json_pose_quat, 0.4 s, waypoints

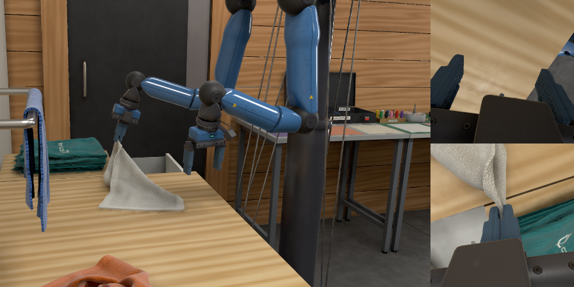R 518 -282 961, 29 -2 -96, 96 -1 29, 5. L 342 208 981, 4 -15 -99, -96 -28 0, 94. Base. Camera 772 1526 1384, -32 -92 -23, -95 32 4
{"right": {"position": [0.518, -0.282, 0.961], "rotation": [0.110, 0.704, 0.694, 0.100], "gripper": 0.005}, "left": {"position": [0.342, 0.208, 0.981], "rotation": [0.046, 0.798, -0.598, 0.060], "gripper": 0.094}, "base": [0.000, 0.000, 0.000]}

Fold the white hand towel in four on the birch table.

{"right": {"position": [0.515, -0.268, 0.962], "rotation": [0.111, 0.704, 0.694, 0.104], "gripper": 0.000}, "left": {"position": [0.342, 0.209, 0.982], "rotation": [0.045, 0.799, -0.597, 0.064], "gripper": 0.093}, "base": [0.002, -0.013, 0.000]}
